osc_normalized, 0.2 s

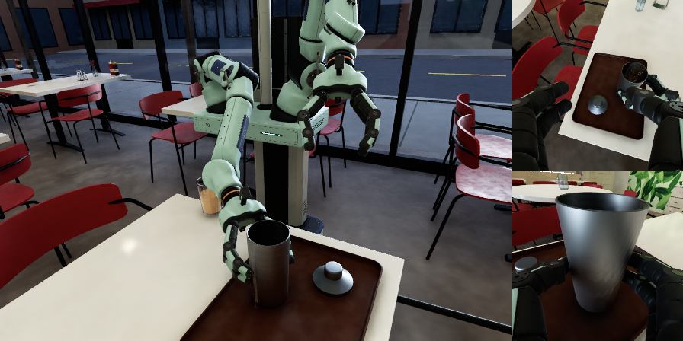R 742 407 837, 54 77 -34, 82 -57 0, 73, tips 0 -48 176, 15 48 178, -15 47 178. L 587 494 1069, 68 21 -71, 29 -96 0, 85, tips 0 55 177, 15 -52 178, -15 -53 178. Camera 1180 653 1299, -77 -46 -44, -50 87 -4

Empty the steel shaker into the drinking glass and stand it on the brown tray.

[0.000, 0.001, -0.009, 0.000, 0.000, 0.000, 0.04, 0.000, -0.088, 0.009, 0.000, 0.072, 0.006, 0.000, 0.069, 0.006, 0.000, 0.000, 0.000, 0.000, 0.000, 0.000, -0.11, 0.000, 0.000, 0.000, 0.000, 0.000, 0.000, 0.000, 0.000, 0.000]
